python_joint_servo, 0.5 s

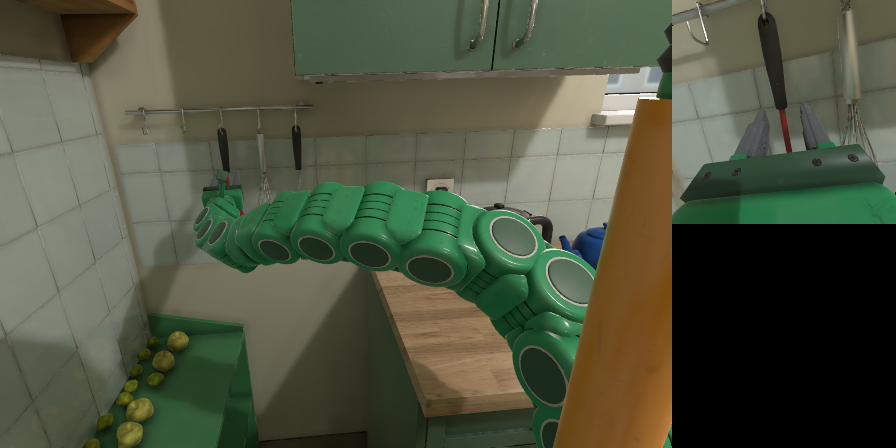R joints -14 18 -28 13 83 -21 132, 801 557 288, 95 5 31, 5 -100 0, 44. Camera -212 335 513, 94 -7 -35, -8 -100 -3
arm.servo_j([-0.252, 0.315, -0.484, 0.224, 1.451, -0.362, 2.310])
arm.gripper.move(0.044)

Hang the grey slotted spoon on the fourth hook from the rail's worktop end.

arm.servo_j([-0.292, 0.249, -0.461, 0.271, 1.492, -0.306, 2.393])
